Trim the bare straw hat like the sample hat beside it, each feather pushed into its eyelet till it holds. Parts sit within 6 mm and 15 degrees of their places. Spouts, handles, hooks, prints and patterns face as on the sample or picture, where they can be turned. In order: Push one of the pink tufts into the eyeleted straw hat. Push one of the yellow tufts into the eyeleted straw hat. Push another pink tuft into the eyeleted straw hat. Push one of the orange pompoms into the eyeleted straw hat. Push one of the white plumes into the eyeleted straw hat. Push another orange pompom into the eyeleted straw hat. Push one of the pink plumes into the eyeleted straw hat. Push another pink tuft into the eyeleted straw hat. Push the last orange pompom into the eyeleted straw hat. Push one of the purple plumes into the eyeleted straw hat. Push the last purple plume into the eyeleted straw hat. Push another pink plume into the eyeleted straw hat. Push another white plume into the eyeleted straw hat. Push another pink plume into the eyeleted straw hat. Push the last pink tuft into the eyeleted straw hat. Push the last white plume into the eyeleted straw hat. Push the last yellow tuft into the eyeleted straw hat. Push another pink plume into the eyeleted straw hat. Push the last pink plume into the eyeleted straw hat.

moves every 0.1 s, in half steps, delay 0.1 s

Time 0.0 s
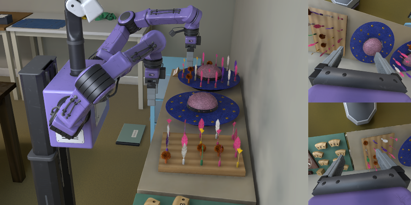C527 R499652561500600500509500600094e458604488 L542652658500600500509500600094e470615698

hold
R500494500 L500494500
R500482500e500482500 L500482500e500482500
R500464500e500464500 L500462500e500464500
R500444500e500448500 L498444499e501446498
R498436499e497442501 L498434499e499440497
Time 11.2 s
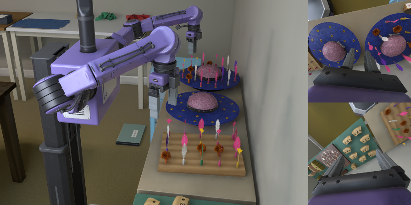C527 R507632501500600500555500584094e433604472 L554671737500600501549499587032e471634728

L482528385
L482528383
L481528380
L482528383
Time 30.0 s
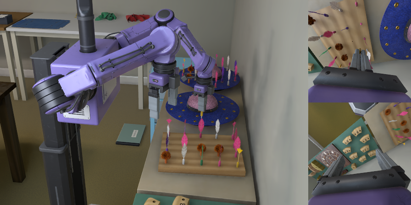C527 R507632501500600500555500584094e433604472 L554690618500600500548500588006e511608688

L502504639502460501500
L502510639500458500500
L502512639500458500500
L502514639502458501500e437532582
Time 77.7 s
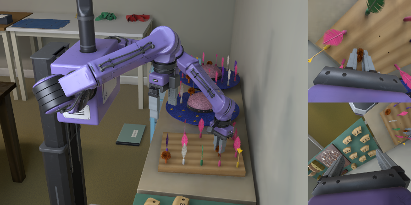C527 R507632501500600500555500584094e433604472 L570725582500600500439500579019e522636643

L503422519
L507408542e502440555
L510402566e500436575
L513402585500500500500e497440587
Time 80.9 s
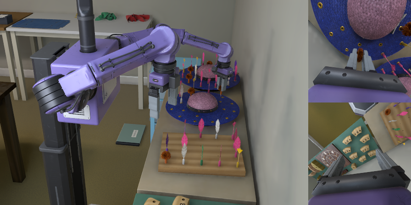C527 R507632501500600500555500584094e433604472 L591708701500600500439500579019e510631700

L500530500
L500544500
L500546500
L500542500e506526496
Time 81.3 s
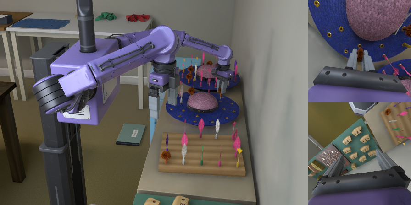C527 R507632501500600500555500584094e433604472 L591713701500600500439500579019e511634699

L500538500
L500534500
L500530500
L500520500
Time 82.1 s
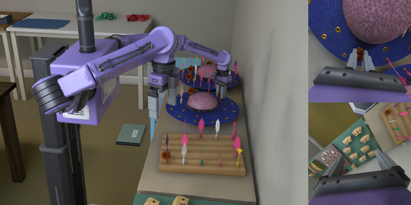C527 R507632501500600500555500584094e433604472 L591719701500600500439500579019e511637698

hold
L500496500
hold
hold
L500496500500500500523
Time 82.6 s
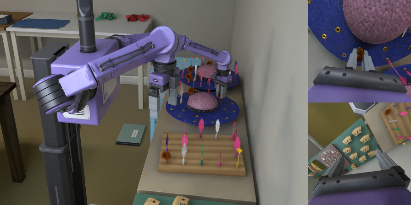C527 R507632501500600500555500584094e433604472 L591719701500600500439500579019e511637698

hold
hold
hold
L500490500
L500472500
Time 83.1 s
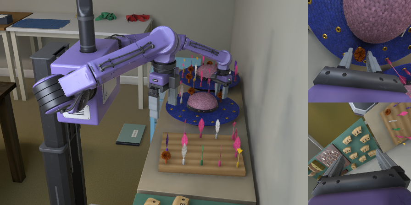C527 R507632501500600500555500584094e433604472 L591718701500600500439500579042e511637698

L499444497
L495418491
L485412468500506500500
L470426434500512500500e472458532
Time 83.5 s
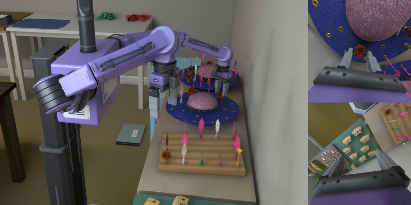C527 R507632501500600500555500584094e433604472 L591709700500600500439500579042e509631701

L457450403500520500500
L449474385499524502500
L444488376499526502490
L443498374499528502500e491482505
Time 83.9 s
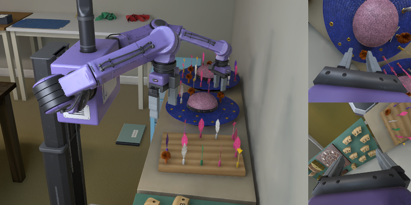C527 R507632501500600500555500584094e433604472 L584701685500600500448500585042e505625705

L444498372500528500500e498486499
L444500372500528500500e506488491
L444500372500528500500e511486483
L444500372499528502500e516486476
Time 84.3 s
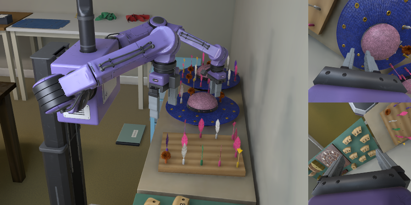C527 R507632501500600500555500584094e433604472 L575700664501600501462500593032e505623705

L443500374499528502500e521486470
L443498374497526501500e526486463
L443498374497526501500e528486457
L443498374497526501500e531486450
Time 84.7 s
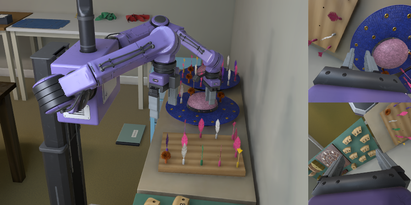C527 R507632501500600500555500584094e433604472 L565701644500600500477500597032e509620699

L448500382500526500500e530486447
L453504397500522500500e527488448
L465510421500518500500e524498456
L477516450
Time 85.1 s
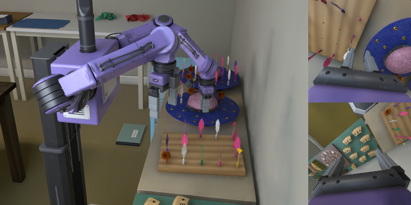C527 R507632501500600500555500584094e433604472 L557701625500600501491499600032e513618690

L487518473
L495514491
hold
hold
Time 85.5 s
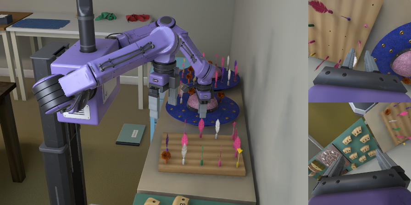C527 R507632501500600500555500584094e433604472 L555703620500600500494500600032e515619688

L500500500500502500500
hold
hold
L500528500
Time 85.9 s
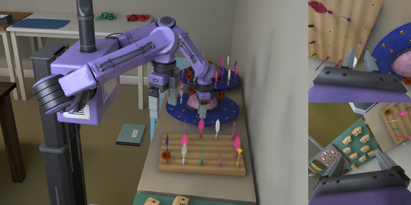C527 R507632501500600500555500584094e433604472 L555703620500600500495500600032e515619688

L500556500
L499590502e517546485
L502602501
L499598502
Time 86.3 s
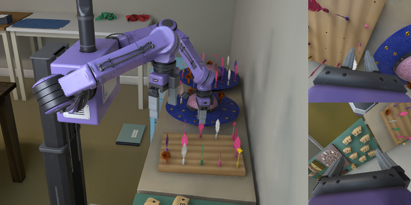C527 R507632501500600500555500584094e433604472 L555717620500600500495500600032e517625686

L500578500498500499494
L500550500
L500526500
hold
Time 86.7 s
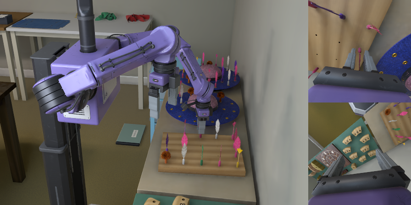C527 R507632501500600500555500584094e433604472 L555725620500600500495500600026e518629684

hold
hold
L500500500500500500474
hold
hold
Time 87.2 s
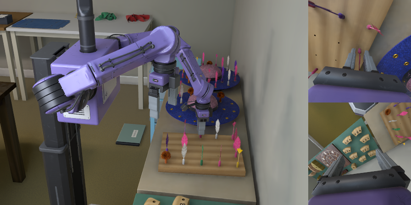C527 R507632501500600500555500584094e433604472 L555726620500600500495500600006e518630684

hold
hold
hold
L500484500
L499468502e493486512
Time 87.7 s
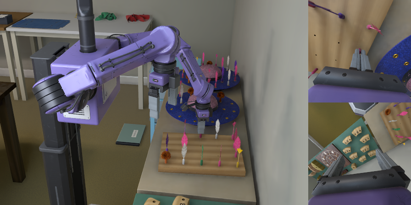C527 R507632501500600500555500584094e433604472 L555725620500600500495500600006e518629684

L497440507500498500500e487472521
L490424520500496500500e480466535
L474420550500488500500e462460562
L456430582502478501500e443464587
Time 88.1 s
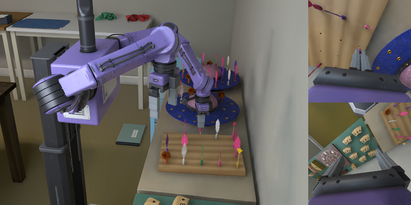C527 R507632501500600500555500584094e433604472 L554715623501600499493501600006e515624689

L442444608502470501500
L437452619501466503500
L433470624501464503500
L433484624501464503500e390528609
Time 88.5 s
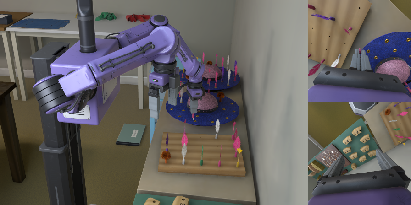C527 R507632501500600500555500584094e433604472 L543706644501600500473501596006e502621707

L430496625501462503500
L432500626501462503500
L430502627502462501500
L431502623502464501500
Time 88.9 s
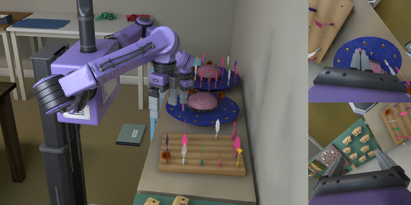C527 R507632501500600500555500584094e433604472 L534705662500600499456501590006e480631724

L438504611502468501500
L448508593501472503500
L463516565501480503500
L477522540
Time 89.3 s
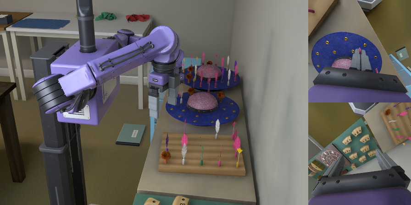C527 R507632501500600500555500584094e433604472 L525706678500600499441501581006e458648729

L490520520
L496512509502498501500
hold
hold
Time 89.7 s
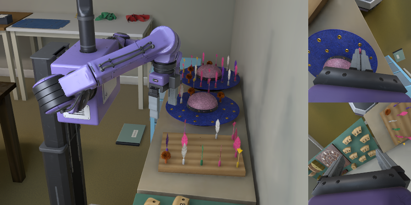C527 R507632501500600500555500584094e433604472 L524708680500600500440500580006e455650729

hold
L500516500
L500532500
L497544501
L499546502
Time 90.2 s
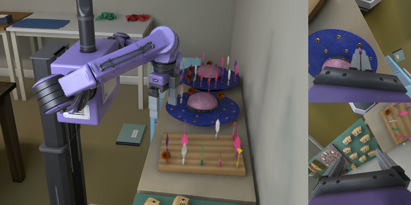C527 R507632501500600500555500584094e433604472 L524711680500600500440500580006e456650729

L500542500
L500536500
L500532500
L500528500
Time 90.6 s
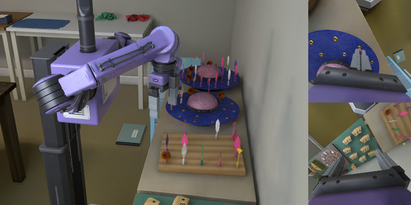C527 R507632501500600500555500584094e433604472 L523718680500600500440500580006e457649729

L500522500
L499516502
L499508502
L499500502
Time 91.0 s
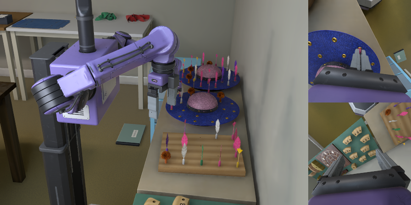C527 R506632500500600500555500584094e433604472 L524719680500600500440500580006e457649729

L499498502
hold
hold
hold
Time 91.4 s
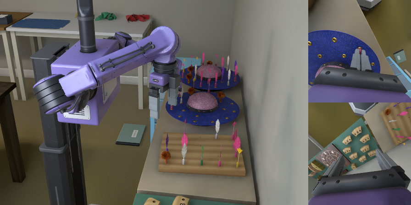C527 R507632501500600500555500584094e433604472 L524719680500600500440500580006e457649729

hold
L499498502500500500516
hold
hold
hold
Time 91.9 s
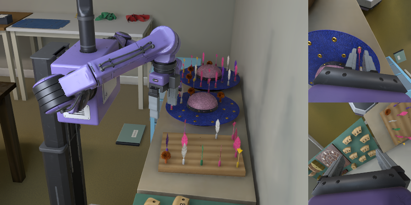C527 R507632501500600500555500584094e433604472 L523719680500600500440500580022e457649729

L501496498
L501480498
L500458500
L498430499
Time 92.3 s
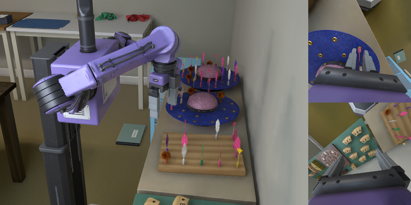C527 R507632501500600500555500584094e433604472 L524716680500600500440500580022e456649729

L498406499
L498386499
L501378496
L507398471
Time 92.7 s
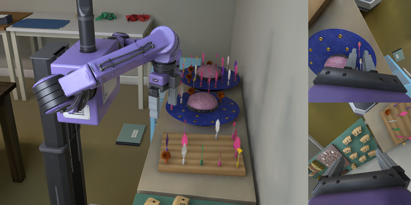C527 R507632501500600500555500584094e433604472 L523700680500600500439500580022e455649729

L515430437500498500510
L522470403
L527498384500496500500
L530516372500496500500
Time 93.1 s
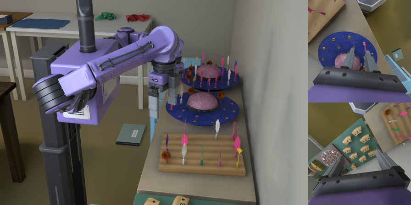C527 R507632501500600500555500584094e433604472 L526691668500600500439500579032e468639728

L529524369500494500500
L529528367
L529528367498496499500
L530528366498496499500
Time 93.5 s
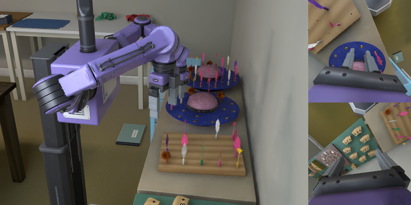C527 R507632501500600500555500584094e433604472 L531695647500600501437499577032e490623718

L529526369498494499500e609458395
L525526383e591478403
L520526402
L514528432496498499500
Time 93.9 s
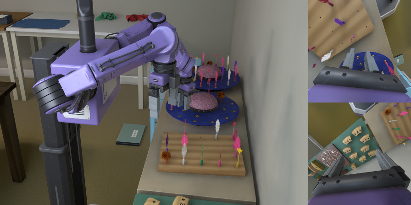C527 R507632501500600500555500584094e433604472 L535699627500600501435499576032e506617701

L507528460
L505520483
hold
hold
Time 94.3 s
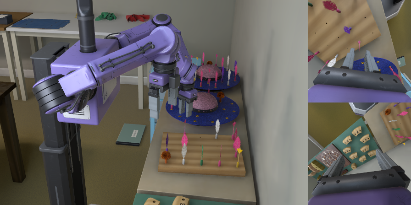C527 R507632501500600500555500584094e433604472 L536703622500600500434500575032e510618696

hold
hold
L500528500
L502558501
L502590501e520544487
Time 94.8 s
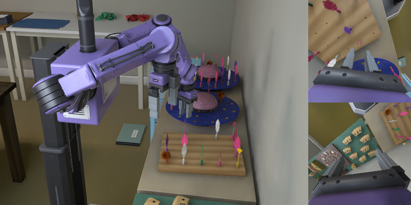C527 R507632501500600500555500584094e433604472 L536707622500600500434500575032e511619695

L502604501
L500596500
L498578499500500500494
L498550499
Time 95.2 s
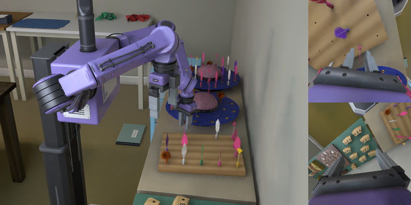C527 R507632501500600500555500584094e433604472 L536722622500600500434500575031e514627692

L498528499
hold
hold
hold
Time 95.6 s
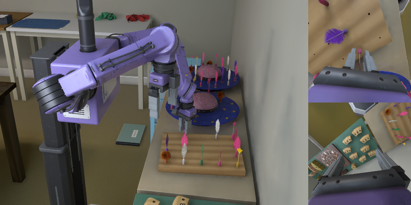C527 R507632501500600500555500584094e433604472 L536726622500600500434500575026e515628691

L500500500500500500474
hold
hold
hold
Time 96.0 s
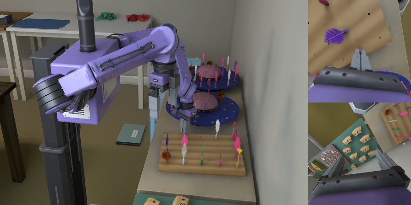C527 R507632501500600500555500584094e433604472 L536726622500600500434500575006e515628691

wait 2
L500484500
L499468502e491488512
L501442509e482478523
L501426520e472470536
L503420551500502500500e456472560
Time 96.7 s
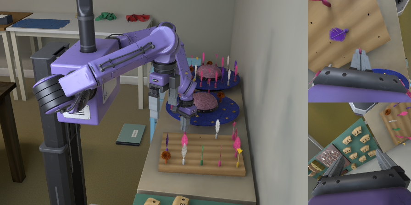C527 R507633501500600500555500584094e433604472 L536720623500600500434500575006e513625694

L503428585e436482584
L504442614500504500500
L502454628500504500500
L503468633502506501500
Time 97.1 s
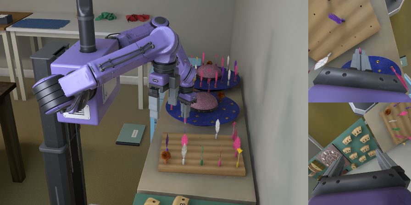C527 R507632501500600500555500584094e433604472 L537708636501600499435501576006e501623709

L504482635
L503492637501506503500
L504498635
L502500624502506501500
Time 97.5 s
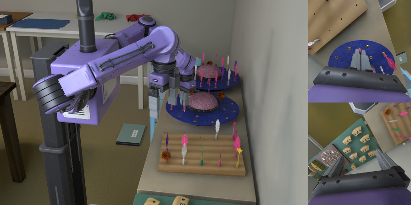C527 R507632501500600500555500584094e433604472 L538705658500600499438501578006e484629722

L501504604
L501514572
L502520544
L503518520
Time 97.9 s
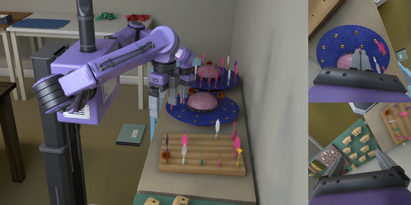C527 R507632501500600500555500584094e433604472 L538706674500600499439501579006e474635727

hold
hold
hold
hold
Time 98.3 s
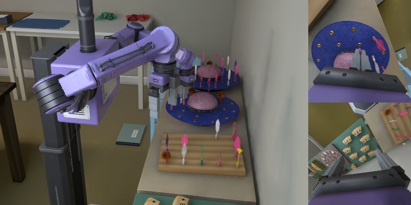C527 R507632501500600500555500584094e433604472 L539708675500600500439500579006e474636727

L500516500
L500532500
L499544502
L499546502
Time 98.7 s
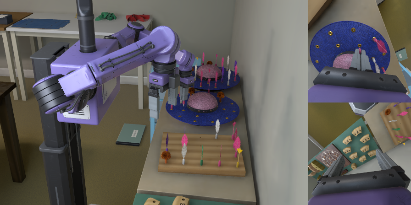C527 R507632501500600500555500584094e433604472 L539712675500600500439500579006e475635726

L500542500
L498538499
L500532500
L500530500
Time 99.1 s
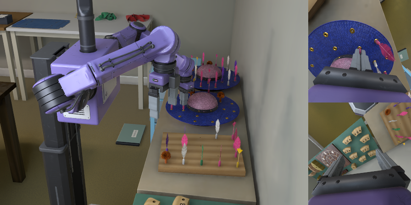C527 R507632501500600500555500584094e433604472 L538718675500600500439500579006e477635726

L500520500
hold
L497508501
L497500501
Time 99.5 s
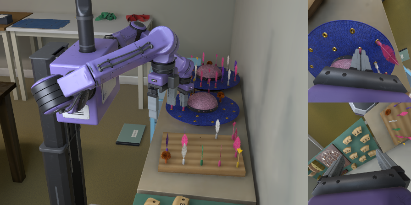C527 R506632501500600500555500584094e433604472 L539719675501600500439500579006e478635725

L497498501
hold
hold
hold
hold
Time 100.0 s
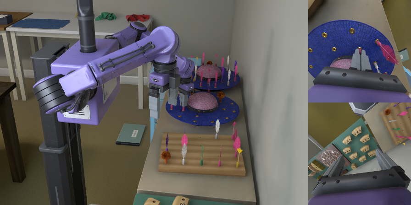C527 R507632501500600500555500584094e433604472 L539719675500600500439500579006e477635726

L498498499499502502516
hold
hold
L500498500500500500500
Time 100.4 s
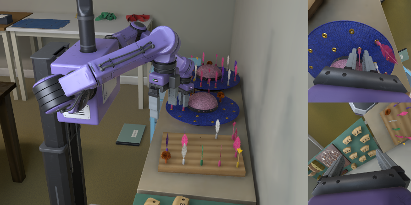C527 R507632501500600500555500584094e433604472 L538718675500600500440500580022e477635726

L502496501
L502480501
L500458500
L500430500
L498406499
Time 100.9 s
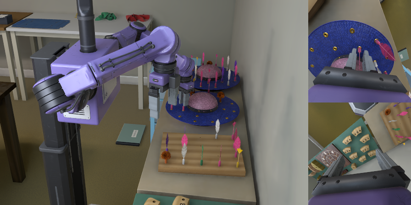C527 R507632501500600500555500584094e433604472 L538715675500600500440500580022e476635726

L498388495
L495384485
L487414452500504500500
L480452415500506500500e543468483
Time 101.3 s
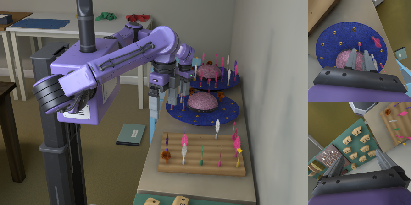C527 R507632501500600500555500584094e433604472 L538697674500600500440501580022e473635727

L473486384502510501500e568456471
L470502370501512503528
L467508366499514502500
L467512366497514501500
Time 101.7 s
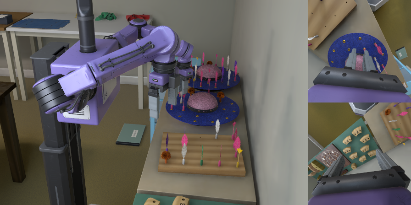C527 R507632501500600500555500584094e433604472 L534694656500600501444499583049e485627721

L467510368498512499500
L467510368498512499500e591456418
L467510368498512499500e588462408
L467512366498514499500e586470399
